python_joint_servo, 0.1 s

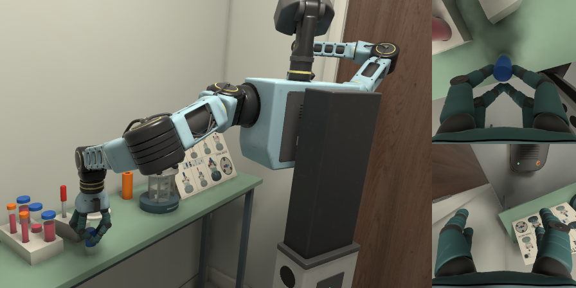R joints -2 125 24 116 -50 91 124, 366 -301 411, 0 0 -100, 0 100 0, 112, tips 19 -66 131, 19 66 131, -19 66 131, -19 -66 131. L joints 105 128 -126 114 -109 72 -92, 211 531 64, 0 0 -100, 9 -100 0, 22, tips 19 17 130, 19 -21 131, -19 -4 131, -19 5 131. Torso joints 774. Base. Camera -627 680 546, 82 -51 -24, -51 -86 8
right.servo_j([-0.036, 2.180, 0.414, 2.018, -0.870, 1.591, 2.169])
right.gripper.move(0.112)
right.move_thumb(0.019, -0.066, 0.131)
right.move_index(0.019, 0.066, 0.131)
right.move_middle(-0.019, 0.066, 0.131)
right.move_ring(-0.019, -0.066, 0.131)
left.servo_j([1.826, 2.230, -2.205, 1.997, -1.907, 1.250, -1.612])
left.gripper.move(0.022)
left.move_thumb(0.019, 0.017, 0.130)
left.move_index(0.019, -0.021, 0.131)
left.move_middle(-0.019, -0.004, 0.131)
left.move_ring(-0.019, 0.005, 0.131)
torso.move(0.774)
base.move(0.000, 0.000, 0.000)

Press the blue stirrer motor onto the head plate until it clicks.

left.servo_j([1.827, 2.229, -2.205, 1.996, -1.906, 1.250, -1.612])
left.gripper.move(0.007)
left.move_thumb(0.019, -0.016, 0.109)
left.move_index(0.019, 0.030, 0.089)
left.move_middle(-0.019, 0.040, 0.082)
left.move_ring(-0.019, -0.041, 0.082)
